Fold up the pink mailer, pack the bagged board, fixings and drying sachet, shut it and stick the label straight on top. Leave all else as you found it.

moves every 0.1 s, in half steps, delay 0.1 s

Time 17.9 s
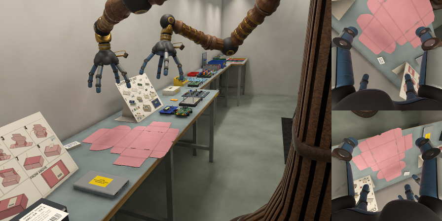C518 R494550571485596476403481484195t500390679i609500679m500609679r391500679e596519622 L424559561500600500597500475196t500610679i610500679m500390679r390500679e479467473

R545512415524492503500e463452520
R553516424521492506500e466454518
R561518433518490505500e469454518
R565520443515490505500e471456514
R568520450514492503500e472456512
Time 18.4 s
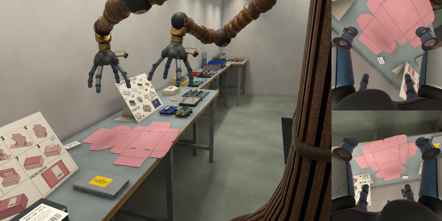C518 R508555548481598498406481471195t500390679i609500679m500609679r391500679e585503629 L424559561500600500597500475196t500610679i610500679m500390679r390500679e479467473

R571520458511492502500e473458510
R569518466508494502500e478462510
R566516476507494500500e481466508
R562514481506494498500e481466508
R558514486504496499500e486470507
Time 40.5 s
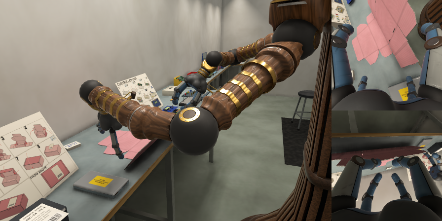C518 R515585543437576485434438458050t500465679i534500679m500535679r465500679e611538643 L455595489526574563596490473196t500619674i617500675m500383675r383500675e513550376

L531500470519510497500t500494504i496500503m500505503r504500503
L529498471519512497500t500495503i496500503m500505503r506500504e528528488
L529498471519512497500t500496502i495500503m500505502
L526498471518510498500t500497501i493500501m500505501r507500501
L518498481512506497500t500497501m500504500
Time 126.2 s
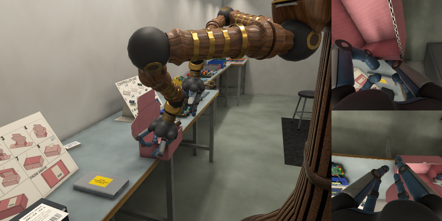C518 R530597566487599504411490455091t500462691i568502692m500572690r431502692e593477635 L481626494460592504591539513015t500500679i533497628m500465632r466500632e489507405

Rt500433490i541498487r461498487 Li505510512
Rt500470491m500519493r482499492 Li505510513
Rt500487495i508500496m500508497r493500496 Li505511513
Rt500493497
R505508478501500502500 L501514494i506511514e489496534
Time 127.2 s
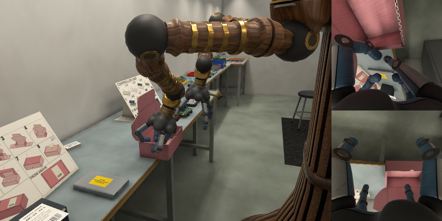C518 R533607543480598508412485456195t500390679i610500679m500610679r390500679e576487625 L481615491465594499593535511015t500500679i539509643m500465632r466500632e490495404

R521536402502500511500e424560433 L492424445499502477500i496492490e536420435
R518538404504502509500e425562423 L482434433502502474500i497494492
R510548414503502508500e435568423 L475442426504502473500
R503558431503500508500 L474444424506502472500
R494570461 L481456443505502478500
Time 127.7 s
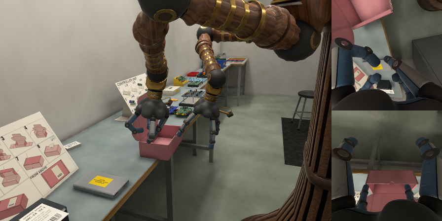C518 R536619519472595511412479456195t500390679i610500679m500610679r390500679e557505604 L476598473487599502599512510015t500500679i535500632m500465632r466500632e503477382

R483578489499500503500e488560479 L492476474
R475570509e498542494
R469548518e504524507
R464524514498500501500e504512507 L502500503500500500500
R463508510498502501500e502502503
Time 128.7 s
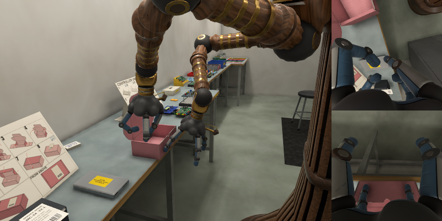C518 R517635522472595512411479460195t500390679i610500679m500610679r391500679e555515601 L475595469492600503599508509015t500500679i535500632m500465632r466500632e506475378

R465498509e497498495
R474500508499504503500e497496495
R488500503e499500498
R498498501
hold
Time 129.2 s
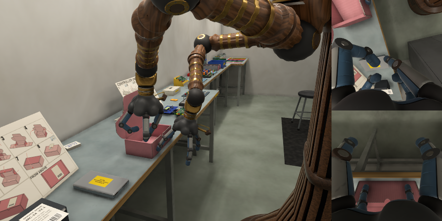C518 R511635523472595513410478463195t500390679i610500679m500610679r391500679e555514600 L475595469492600503599508509015t500500679i535500632m500465632r466500632e506475378

hold
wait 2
R504498499 L503498498
hold
L503496501
hold
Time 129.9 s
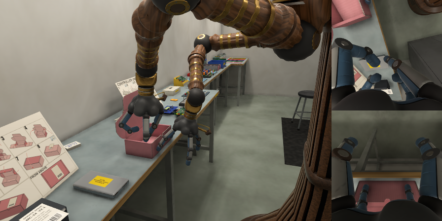C518 R511635523471595513410478463195t500390679i610500679m500610679r391500679e555514600 L475595469492600503599508509015t500500679i535500632m500465632r466500632e506475378

hold
Lt500501500
Lt500516506i504500513m500496513r496500513
Lt500552513i524500537m500476537r476500537
Lt500580508i555500546m500445546r444500546
Lt500588495i569500532m500431532r431500532
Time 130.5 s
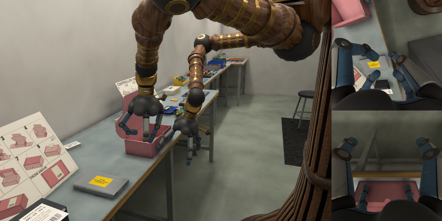C518 R511635523471595512410478463195t500390679i610500679m500610679r391500679e555514600 L475595469492600503599508509058t500532689i546500658m500454658r454500658e506475378

Lt500558489
Lt500533489i527500499m500473499r473500499
hold
hold
hold
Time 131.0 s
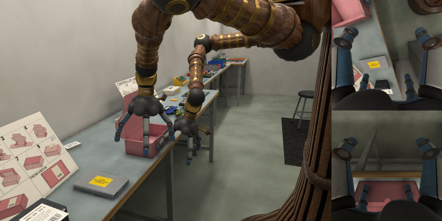C518 R511635523471595512410478463195t500390679i610500679m500610679r391500679e555514600 L475595469492600503599508509196t500609679i609500679m500391679r391500679e506475378

hold
R525472491 L465506490504494507500t500498500i498500500m500502500r502500500
R546442482 L426514479510488515500t500495500m500503500
R539420484e501450504 L413518474512486518500t500497501i497500501m500503501r503500501e508530473
R528412491e503438505 L411516475512486518500t500494502i493500502m500507502r508500502e506530479
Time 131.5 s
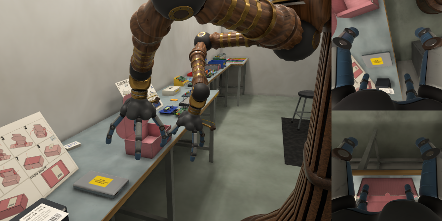C518 R518624520471595512410477463195t500390679i610500679m500610679r391500679e555508601 L462598466483598508597515517193t500606679i607500679m500393679r393500679e507479374

R525410505501500497500e512436518 L411516475512486518500t500497500i496500500m500504500r504500500e504536481
R532416522498500494500e525440534 L412516476512486518500r502500499e504540481
R539438548497502492500e544448555 L412516476512486518500t500499499i499500498m500501498r500500498e501546483
R547460572495502489500e559460571 L412516476512488518500t500498500i498500499m500502499r502500499e502546484
R551472584494502487500e569466579 L412516476512488518500t500497500i497500500m500503500r504500500e502548489
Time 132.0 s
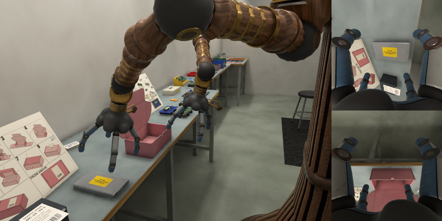C518 R526606527475596511409481463195t500390679i610500679m500610679r391500679e561494609 L439602460469594515592525530185t500602679i602500679m500398679r398500679e509487370

R552476586494504487500e575468577 L418514477512486518500t500499500r502500500e500548493
R551476584494504487500e580470570 L451508484t500496501i492500502m500508502r507500502
R550476582495502489500e583470565 L486502493t500501500i500499500m500501500r501500500
R551474584495502489500e587468560 Lt500497501i495500501m500505501r505500501
R551474584494502487500e591468555 Lt500500499i502500499m500497499r498500499
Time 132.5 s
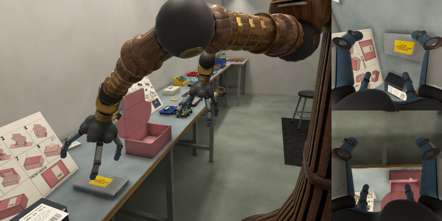C518 R539600550486599506407489466195t500390679i610500679m500610679r391500679e583485630 L424605456460590519587531538176t500599680i597500680m500403680r403500680e509495367

R550476582496502486500e589470547 Lt500498500i498500500m500502500r502500500
R550478582496504486500e589472540 Lt500501499i503500499m500497499r497500499
R550476582495504489500e596472537 Li502500499
R548478576495502489500e589478530
R531486547e550488515
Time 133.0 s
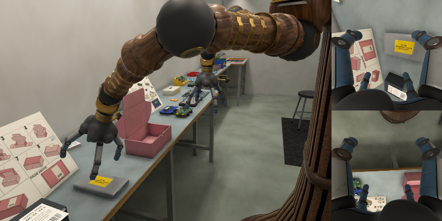C518 R553593572497600501405498469195t500390679i610500679m500610679r391500679e610475644 L424605456459589519587532538177t500599679i598500679m500402679r402500679e509495367

R511496517
hold
hold
hold
hold
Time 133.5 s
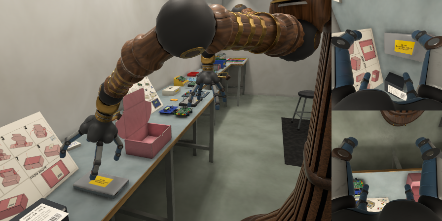C518 R555592576500600500405500469195t500390679i610500679m500610679r391500679e617474646 L424605456459589519587532538178t500599679i599500679m500401679r401500679e509495367

hold
L504494502
hold
hold
hold
Rt500503501i498500501m500498501r503500501 L506530501501500502500
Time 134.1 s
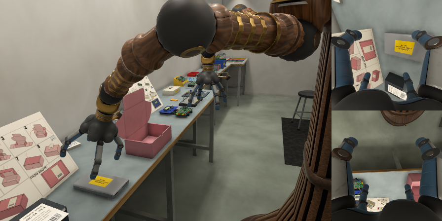C518 R555592576500600500405500469195t500390679i610500679m500610679r391500679e617474646 L424605456459589519587532538178t500599679i599500679m500401679r401500679e509495367

Rt500508502i490500503m500490503r510500503 L508560504
Rt500505500i495500500m500495500r505500500 L508568504e489552509
Rt500503499r503500499 L507560503e487542513
Rt500501499i500500498m500501498r501500498 L506548501
Rt500502499i498500499m500499499r503500499 L504534502
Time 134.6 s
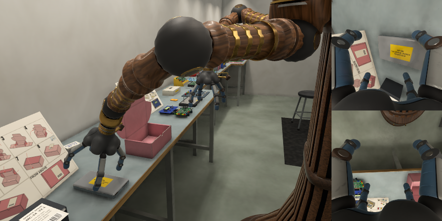C518 R555592576500600500405500469188t500396679i604500680m500603680r397500679e617474646 L425620457459589519587532539178t500599679i599500679m500401679r401500679e507507368

Rt500503500i496500500m500497500r504500500 L503530501
Rt500504500i496500500m500496500 L503528501
Rt500501501m500498501r503500501 L503516501
Rt500507501i489500502m500490502r512500502
Rt500499500i499500500m499500500r501500500 Lr500502500
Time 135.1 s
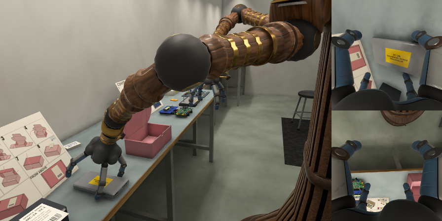C518 R556592576500600500405500469180t500400679i599500679m500600680r402500679e617474646 L425626457459589519587532539177t500598679i599500679m500401679r401499679e507512369

Rt500506501i490500502m500490502r510500502
Rt500498499i505500499m500503498r494500499
Rt500499499m500503498 Lr500503500
Lt500494500i494500500m500505500r506502500
L503504501t500489500i489500500m500511500r512502500
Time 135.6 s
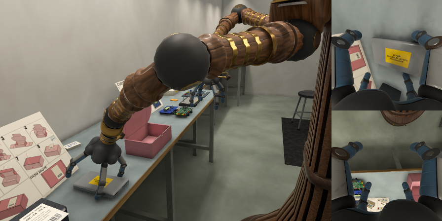C518 R556592576500600500405500469176t500402679i597500680m500597679r403500680e617474646 L425626457460590518587531538177t500598679i599500679m500401679r401499679e507512370

Lt500488500i488500500m500511500r513502500
Lt500491500i488500500m500511500r514501501
Lt500496501i495500500m500510500r502501501
Lt500507500i495500500m500504500
Li496500500m500504500
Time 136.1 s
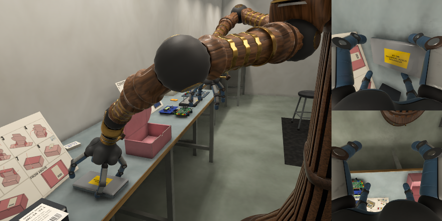C518 R555592576500600500405500469178t500401679i598500679m500599679r402500679e617474646 L426627457459589519587531539152t500589679i584500679m500417679r412499679e507512369

Lt500498500i492500500m500505500r509501500
Lt500491501i486500500m500513500r516500500
Lt500486501i482500500m500518500r522500500
Lt500486501r518502500
Lt500478499i483500498m500516498r521506499
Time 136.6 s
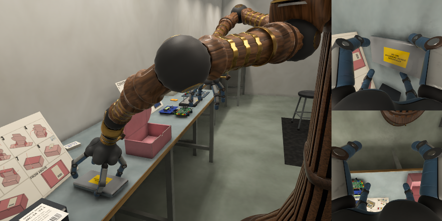C518 R555592576500600500405500469178t500401679i598500679m500599679r402500679e617474646 L426627457459589519587531539137t500588679i568500679m500432679r421495679e507512369

Lt500477499i486500498m500514498r521509499
Li489500498m500511498r522512498
L503496501t500485500r522514498
hold
hold
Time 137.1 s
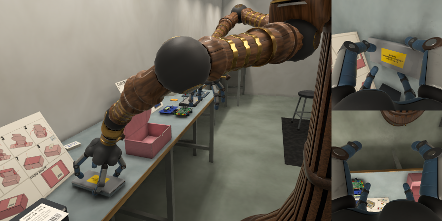C518 R555592576500600500405500469178t500401679i598500679m500599679r402500679e617474646 L425628457459589519587532539112t500579679i552500677m500447677r426492679e507513369

Rt500503500m500498500 L503482501t500487499r518515498
Rt500507501i494500501m500493502r506500501 L503462501e497468502
Rt500504500i499500499m500498500r501500499 L503436501e497450502
Rt500504500i497500499m500495500r503500499 L503414501e502438499
Ri498500499r503500499 L503404501r516515498e503434501
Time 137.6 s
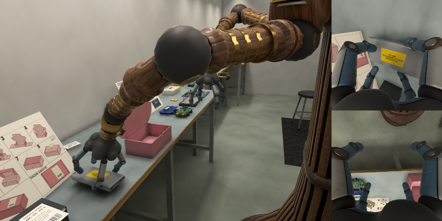C518 R555592576500600500405500469169t500406679i596500679m500595680r405500679e617473646 L425617457458589519586532539110t500578679i551500677m500448677r428494679e508502368

Ri496500500m500496500r505500500 L504402502e508436497
Rt500501500i495500500m500496500r505500500 L508402504500504500500e511432498
Rt500502500i495500500m500496500r506500500 L519412511500508500500
Rt500503500i495500500m500496500r505500500 L540438528498520501500
Rt500505500i495500500m500496500r505500500 L562472543498532504500e506480498
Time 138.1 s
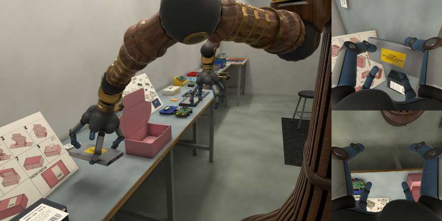C518 R555592576500600500405500469161t500409679i591500679m500590679r410500679e617474646 L427594458459589520587532536110t500578679i551500677m500448677r428495679e511488366

Rt500503500i495500500m500496500r505500500 L569490550499536506500e503488501
Rt500505500i495500500m500496500r505500500 L570494552498536504500e499490503
Rt500502500i495500500m500495500r505500500 L572496551498536504500e496496508
Rt500505500i494500500m500495500r506500500 L572496551498536504500e496494505
Rt500508500i495500500m500495500 L572496551499536503500e493492512
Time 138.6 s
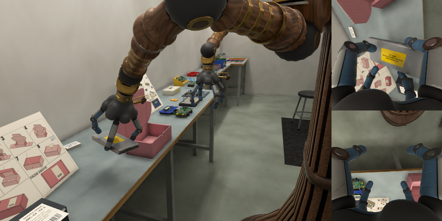C518 R555592576500600500405500469149t500415679i583500679m500583679r418500679e617474646 L447590473464588532593537502110t500578679i551500677m500448677r428495679e513483365

Rt500505500i495500500m500495500r506500500 L570494552499536503500e489492517
Rt500507500i495500500m500495500 L567494554501536504500e485492524
Rt500503500i495500500m500495500r505500500 L564496556499536506500e482492527
Rt500507500i495500500m500495500r504500500 L557498561498536504500e474496536
Rt500503500i495500500m500495500r505500500 L547496565499536503500e471490543
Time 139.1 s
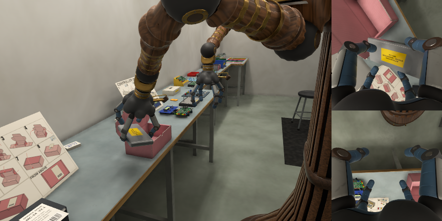C518 R555592576500600500405500469133t500424679i575500679m500576679r426500679e617474646 L465590488473587541586541470110t500578679i551500677m500448677r428495679e509480371

Rt500504500i495500500m500495500r505500500 L541496569499536503500e468488553
Rt500504500i495500500m500495500r505500500 L536496572498534504500t501488500r515514498e463494560
Rt500505500i495500500m500495500r505500500 L529496579498534504500e460498567
Rt500505500i495500500m500495500r505500500 L524498583499536503500e461498571
Rt500505500i495500500m500495500r505500500 L519498583499536506500e462504573
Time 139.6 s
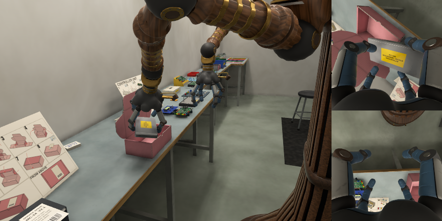C518 R555592576500600500405500469119t500431679i569500679m500569679r432500679e617474646 L475589509485587547569543442111t500578679i551500677m500448677r427496679e500478387

Rt500505500i495500500m500495500r505500500 L518498582499536506500e464512572
Rt500505500i495500500m500495500r504500500 L519498583498536504500e465520571
Rt500505500i495500500m500495500r504500500 L519498583498536504500e467530570
Rt500502500i497500500m500497500 L519496583499536506500t501487499r514513498e471530572
Rt500507499i491500499m500490499r510500499 L517496580501532504500e475532567
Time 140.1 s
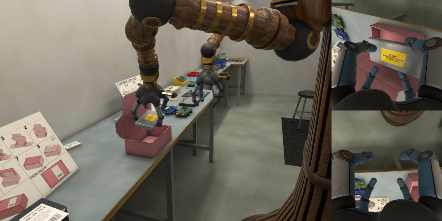C518 R555592576500600500405500469104t500438679i562500679m500562679r438500679e617473646 L480589533499588548543544421111t500578679i551500677m500448677r427496679e491482407

Rt500502500i498500500m500498500r501500500 L512498547499520503500
Rt500506499i493500499m500492499r507500499 L506498513501506502500
Rt500498500i503500500m500503500r497500500
hold
Ri504500501r496500501
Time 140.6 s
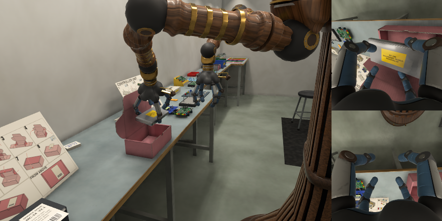C518 R556592576500600500405500469093t500443678i556500678m500556678r444500678e617473646 L482589541503587548532545417110t500577679i551500677m500448677r426496679e489485412

hold
R500500500 L500500500
L499500498
hold
hold
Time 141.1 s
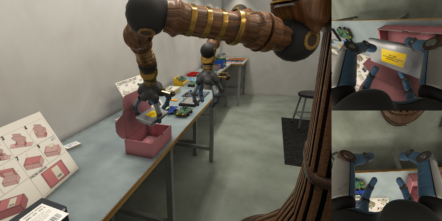C518 R555592576500600500405500469100t500440678i560500679m500560679r440500679e617474646 L481589541503587549532545417110t500577679i551500677m500448677r426496679e489485412

hold
L501514504486498504500
L497528509474494508500
R501500502 L497532514471492510500
L495530515469492511500e496476606
